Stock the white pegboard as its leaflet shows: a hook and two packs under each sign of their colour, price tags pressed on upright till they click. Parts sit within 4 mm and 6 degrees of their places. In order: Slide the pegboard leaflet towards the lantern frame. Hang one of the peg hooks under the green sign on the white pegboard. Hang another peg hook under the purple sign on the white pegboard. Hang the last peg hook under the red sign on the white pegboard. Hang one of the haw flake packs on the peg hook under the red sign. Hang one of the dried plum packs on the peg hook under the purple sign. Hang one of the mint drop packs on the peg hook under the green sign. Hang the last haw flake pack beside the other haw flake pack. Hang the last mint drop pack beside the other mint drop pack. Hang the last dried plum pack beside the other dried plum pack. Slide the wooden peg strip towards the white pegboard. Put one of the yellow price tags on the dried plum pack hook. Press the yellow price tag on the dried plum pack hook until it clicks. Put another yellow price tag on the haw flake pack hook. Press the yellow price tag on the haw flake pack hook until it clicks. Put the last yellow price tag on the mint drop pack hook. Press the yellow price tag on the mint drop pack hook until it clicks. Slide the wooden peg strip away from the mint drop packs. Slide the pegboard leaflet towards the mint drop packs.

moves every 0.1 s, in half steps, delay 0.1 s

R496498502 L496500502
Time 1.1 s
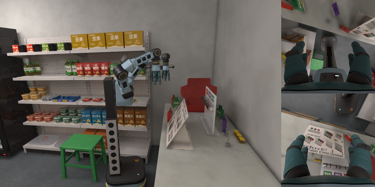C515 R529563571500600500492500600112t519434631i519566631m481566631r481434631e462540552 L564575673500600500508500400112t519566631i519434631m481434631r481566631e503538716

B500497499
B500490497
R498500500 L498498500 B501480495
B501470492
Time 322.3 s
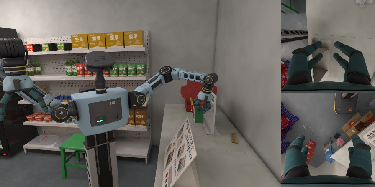C515 R393553390500600500586500551112t519434631i519566631m481566631r481434631e347529442 L593601504482596522597521486029t518523631i519477631m481478631r481523631e546545542

L420492383478502509500
L427494392480500510500
L439498409482500509500
L452500424486500507500
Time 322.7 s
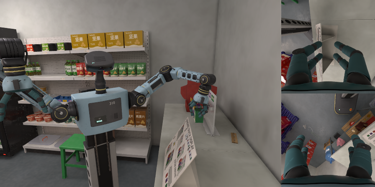C515 R393553390500600500586500551112t519434631i519566631m481566631r481434631e347529442 L580600484478597512596524483029t518523631i519477631m481478631r481523631e546544538

L466500446
L476500462494500504500
L485500480
hold
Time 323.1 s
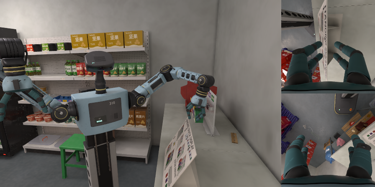C515 R393553390500600500586500551112t519434631i519566631m481566631r481434631e347529442 L574600473475597507595526481029t518523631i519477631m481478631r481523631e547543534

hold
hold
hold
hold
hold
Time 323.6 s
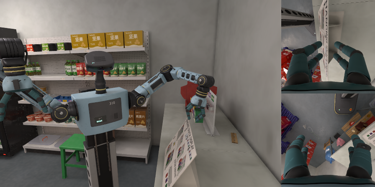C515 R393553390500600500586500551112t519434631i519566631m481566631r481434631e347530442 L573600472474596506595526481029t518523631i519477631m481478631r481523631e547543534

L489526504498498499500
L481552507
L479570508
L479568508
L484552506
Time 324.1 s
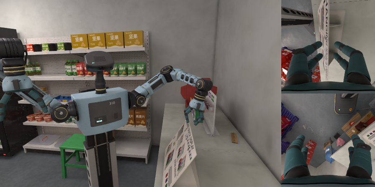C515 R393553390500600500586500551112t519434631i519566631m481566631r481434631e347530442 L571605472474597505595526482029t518523631i519477631m481478631r481523631e548545536

L488536503
hold
hold
hold
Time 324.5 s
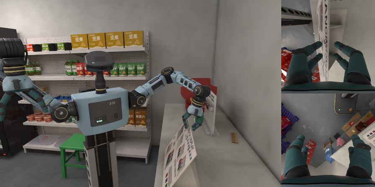C515 R393553390500600500586500551112t519434631i519566631m481566631r481434631e347529442 L569614473474597505595526482029t518523631i519477631m481478631r481523631e549547537

hold
Lt500495500i500504500m500504500r500494500
hold
Lt500495500i500504500m500504500
Lt500495500i500504500m500504500r500494500
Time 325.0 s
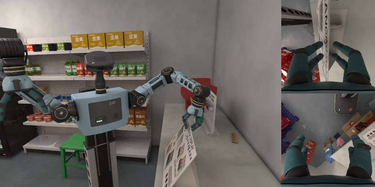C515 R393553390500600500586500551112t519434631i519566631m481566631r481434631e347529442 L569614473474597505595526482022t518519631i519480631m481480631r481518631e549547537

Lt500495500i500504500m500504500r500494500
Lt500495500i500504500m500504500r500494500
Lt500495500i500504500m500504500r500494500
Lt500495500i500504500m500504500r500494500
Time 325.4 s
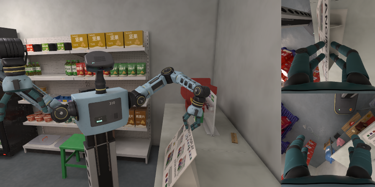C515 R393553390500600500586500551112t519434631i519566631m481566631r481434631e347529442 L569614473474597505595526482012t518513631i519485631m481485631r481512631e549547537

Lt500495500i500504500m500504500r500494500
Lt500495500i500504500m500504500r500495499
Lt500495500i500504500m500504500
Li500504500m500502500r500499500
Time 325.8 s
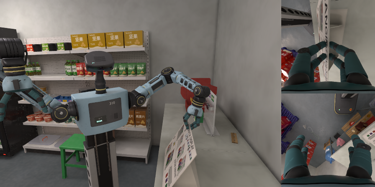C515 R393553390500600500586500551112t519434631i519566631m481566631r481434631e347529442 L569614473474597505595526482003t518507631i519488631m481488631r481506631e549547537

L499500506t500498499i500504499m500504499r500495498
L500500513t500495497i500509496m500510496r500489495
L501500521t500491494i500515492m500515492r500483491
L503500530
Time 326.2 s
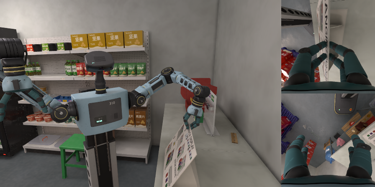C515 R393553390500600500586500551112t519434631i519566631m481566631r481434631e347529442 L569614474474597505595526482000t518506631i519490631m481490631r481505631e549547538

L505498540501500498500m500514493
L507498550i500513494m500513494
L508498559
L509498564
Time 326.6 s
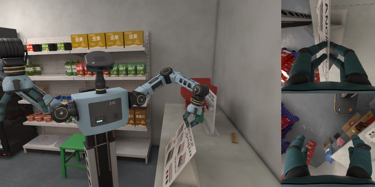C515 R393553390500600500586500551112t519434631i519566631m481566631r481434631e347530442 L570615480475597504595526482000t518505630i519491630m481491630r481505631e547548543

L510498567
L510498569
L510498569
L510498569
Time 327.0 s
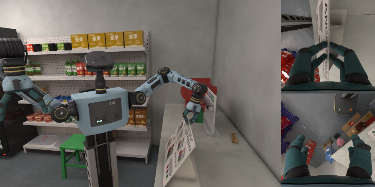C515 R393553390500600500586500551112t519434631i519566631m481566631r481434631e347529442 L572615490475597504595526482000t518505630i519491630m481491630r481505631e543548550

L510498569
L511498570
L511498570
L511498570
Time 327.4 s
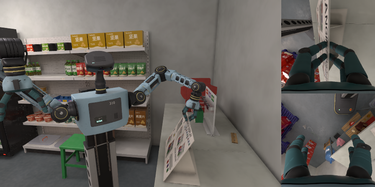C515 R393553390500600500586500551112t519434631i519566631m481566631r481434631e347529442 L575615503475597504595526482000t518505630i519491630m481491630r481505631e538546555

L510498569
L510498569
L509498570
L510498569
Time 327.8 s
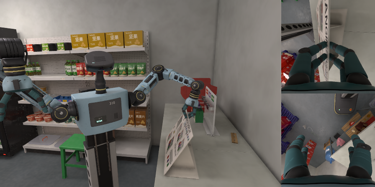C515 R393553390500600500586500551112t519434631i519566631m481566631r481434631e347529442 L577615514475597504595526482000t518505630i519491630m481491630r481505631e534545559

L510498569
L510498569
L511498570
L511498570t501492497r500484491
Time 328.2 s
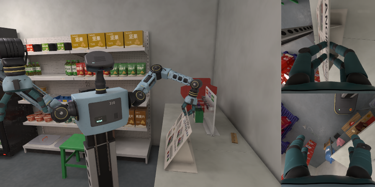C515 R393553390500600500586500551112t519434631i519566631m481566631r481434631e347529442 L579615526475597504595526482000t518505630i519491630m481491630r481505631e530544561

L510498569
L510498569
L510498567
L510498567
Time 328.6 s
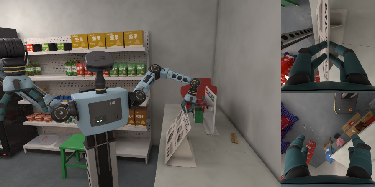C515 R393553390500600500586500551112t519434631i519566631m481566631r481434631e347529442 L581615536475597504595526482000t519505630i519491630m481491630r481505631e527544564

L510498567
L510500569
L510500569
L511498570
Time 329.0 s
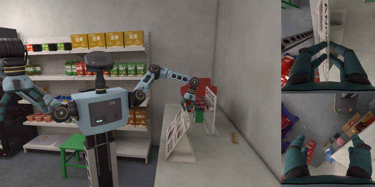C515 R393553390500600500586500551112t519434631i519566631m481566631r481434631e347529442 L584615548475597505595526482000t519505630i519491630m481491630r481505631e525544565

L512498568
L512498568
L510500567
L510500569
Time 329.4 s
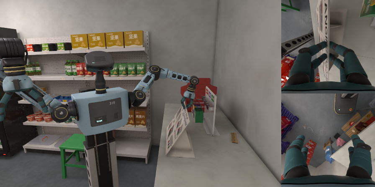C515 R393553390500600500586500551112t519434631i519566631m481566631r481434631e347529442 L586615560475597505595526482000t519505630i519491630m481491630r481505631e525546566

L510500569
L510500567
L511500565
L510500562
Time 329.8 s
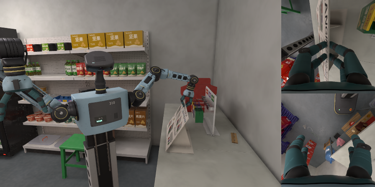C515 R393553390500600500586500551112t519434631i519566631m481566631r481434631e347529442 L588615571475597504595526482000t519505630i519491630m481491630r481505631e527548567

L508500553
L504500537
L502498523
hold
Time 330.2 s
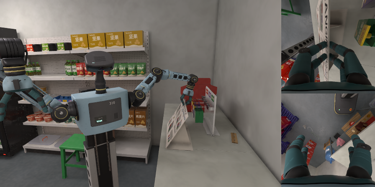C515 R393553390500600500586500551112t519434631i519566631m481566631r481434631e347529442 L590615579475597505595526482000t519505630i519491630m481491630r481505631e529550567

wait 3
Lt500496498i500507497m500507497r500491496
Lt500499500i500499500m500499500r500499500
Lt500502500i500498500m500498500r500502500
L497500501t500504500i500496500m500496500r500504500
Lt500513500i500490500m500490500r500513499
